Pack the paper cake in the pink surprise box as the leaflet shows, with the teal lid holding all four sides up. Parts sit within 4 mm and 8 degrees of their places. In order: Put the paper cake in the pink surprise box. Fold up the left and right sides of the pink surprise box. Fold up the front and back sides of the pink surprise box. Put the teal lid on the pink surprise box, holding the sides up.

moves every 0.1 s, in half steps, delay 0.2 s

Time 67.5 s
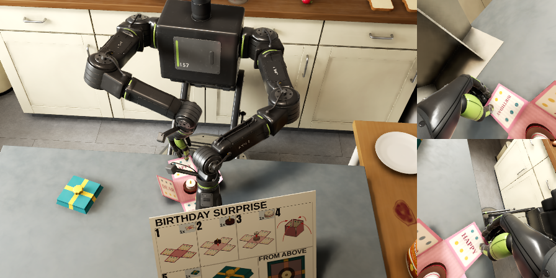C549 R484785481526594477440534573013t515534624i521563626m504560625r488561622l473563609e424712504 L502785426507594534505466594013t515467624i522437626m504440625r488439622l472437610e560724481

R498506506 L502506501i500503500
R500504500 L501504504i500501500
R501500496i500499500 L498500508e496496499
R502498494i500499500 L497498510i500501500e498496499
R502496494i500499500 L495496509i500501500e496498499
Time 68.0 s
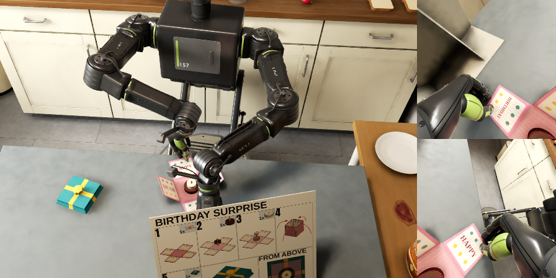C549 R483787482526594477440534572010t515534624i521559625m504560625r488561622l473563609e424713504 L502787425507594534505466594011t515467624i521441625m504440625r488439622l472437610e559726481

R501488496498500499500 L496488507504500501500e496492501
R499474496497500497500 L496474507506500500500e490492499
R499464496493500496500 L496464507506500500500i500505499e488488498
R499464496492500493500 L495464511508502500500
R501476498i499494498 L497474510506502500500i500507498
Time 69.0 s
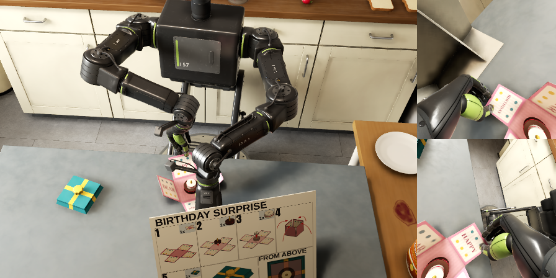C549 R484780480529592473442539571012t515534624i520561626m504560625r488561622l473563609e422709505 L502779427507592538505461592012t515467624i521439626m504440625r488439622l472437610e558721481

R505474485493498496500 L492476519509500498500i500506498
R504468478490500493500 L489470524513502500500
R505470476488500490500i500492498 L488472528515502500500i500507498
R506476475486500490500 L487478529517502499500
R508480473486500490500 L488482528517500499500
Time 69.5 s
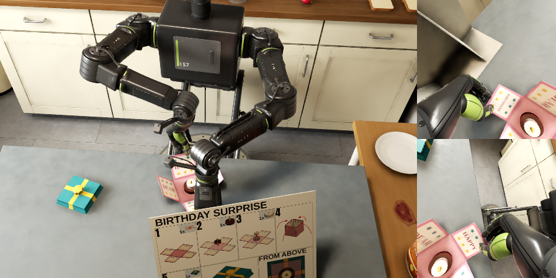C549 R484775478531590471442543570012t515534624i521562625m504560625r488561622l473563609e421707506 L501775429507590542504457590012t515467624i521439625m504440625r488439622l472437610e556720481

R509484471488500490500i500499500 L489484530517500499500i501501500
R509486471488500490500i501502501 L488486532515500498500i501498501
R508490473488500490500i501504501 L488488532515500498500i501496502
R508492473488500490500i501506502 L488492532515500500500i500495502
R509496471488500490500i500505501 L488496532515500500500i500495502
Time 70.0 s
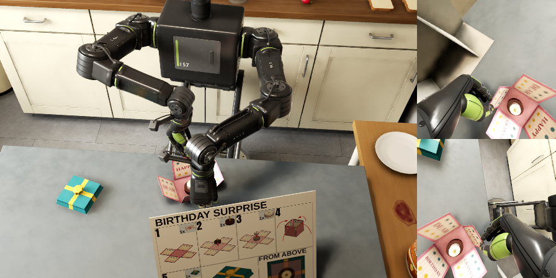C549 R486769471539583461447555564008t515534624i521553623m504560625r488561622l473563609e419706507 L498770436508584554504445584009t515467624i521446623m504440625r488439622l472437610e553718481

R506500473488500492500i500504501 L488500532515500500500i500496501
R506504475490500493500 L489502530513500500500
R507504477492500493500i500502501 L490504526511502499500i500498500
R505504483493500496500 L494504521507502498500
R502502492497500497500 L496502513i499499500
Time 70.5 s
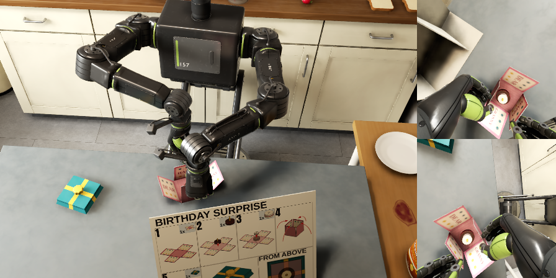C549 R489769462545576453452565558011t515534624i521560625m504560625r488561622l473563609e418707507 L495769444508576565504435576012t515467624i522440626m504440625r488439622l472437610e551719481

R499494510503500503500i499500500 L503494497496500501500i499500500
R494486527510500509500i499499500 L511486478487500502500e508484502
R492488539513500512500 L516486467481500501500i500501500
R489494545516500511500 L518494462481498501500
R489500545514500510500 L516500461483500501500
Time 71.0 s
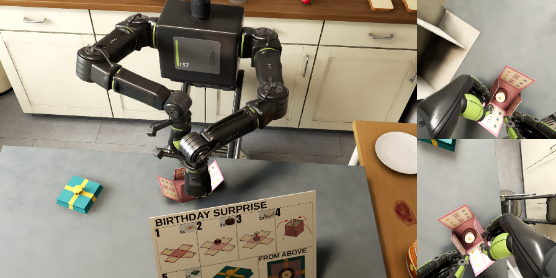C549 R489769462545576453451564559012t515534624i521562626m504560625r488561622l473563609e418707507 L495769444509576564505436576013t515467624i521438626m504440625r488439622l472437610e551719481

R488502540512500510500 L515504465485500502500
R492500535512500510500 L513500471485500500500
R492492533512500510500 L512492472485500500500
R490478541510500509500 L515476465485500502500
R487466550510500507500 L519466458485500502500
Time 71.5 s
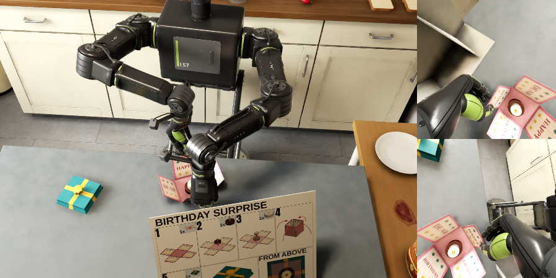C549 R486769473537585463446552566011t515534624i520561626m504560625r488561622l473563609e419705507 L499769434508585552505448585012t515467624i521439626m504440625r488439622l472437610e553718481

R489474536507500504500 L511474470
L503488490
hold
hold
hold
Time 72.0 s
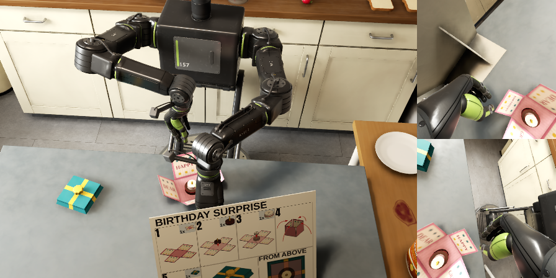C549 R483764482532590469443544569011t515534624i520561626m504560625r488561622l473563609e418702509 L502764426507590544505456590012t515467624i521439626m504440625r488439622l472437610e553716482

hold
R501498504
hold
hold
hold
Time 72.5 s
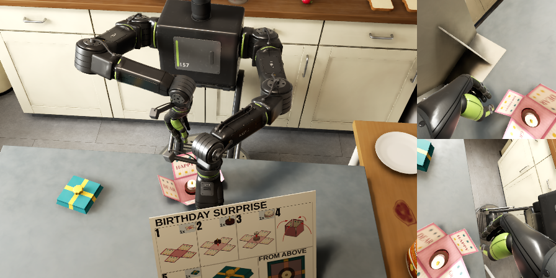C549 R483764482532590469443544569011t515534624i520561626m504560625r488561622l473563609e418702509 L502764426507590544505456590012t515467624i521439626m504440625r488439622l472437610e553716482

R486484504t500488500i501511499m500512500r500512500l500512500 L498498508t500512500i500489500m500488500r500488500l500489500
R471472506499498502500t500480500i501518499m500517500r500519500l500515500 L493496515t500515500i500486500m500486500l500487500
R446466498501490504500m500517500l500513500 L492492520m500487500l500488499
R426468488500480506500i500509500m500509500l500509500 L490492526m500494500r500494500l501494499
R414482472501466511500 L488492532
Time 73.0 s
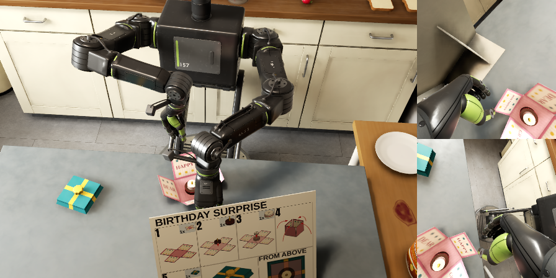C549 R479761482532590470441544568039t515520624i521574625m504573625r488575622l472575610e415701510 L501764427507590544505456590035t515478625i521428626m504428625r487429622l472426610e553715482

R412500461501456517500e471502514 L485490535498498499500e511486503
R411510455501452519500e475502513 L485492537496498501500
R411508455501452519500e480488517 L487494538491498502500
R409508456501452519500e480488519 L487498538487496502500
R409508454501450519500 L487498536485494502500
